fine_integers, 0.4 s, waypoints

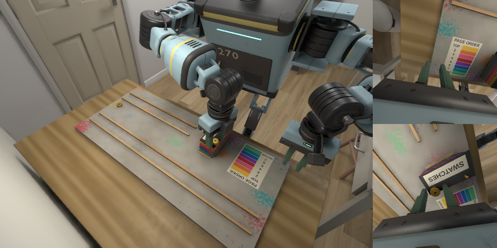R 472 110 84, 0 -1 -100, -97 25 -1, 39. L 431 332 103, 1 -1 -100, -2 -100 1, 24. Base. Camera 833 277 561, -55 -43 -72, -60 80 -2
47204,11040,8354,19201,-24818,151,3874,43094,33202,10338,31321,-245,152,2412,0,0,0

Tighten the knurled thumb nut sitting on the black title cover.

47183,11037,8315,28199,-13599,198,3874,43074,33227,10342,31321,-245,152,2412,-1,10,1
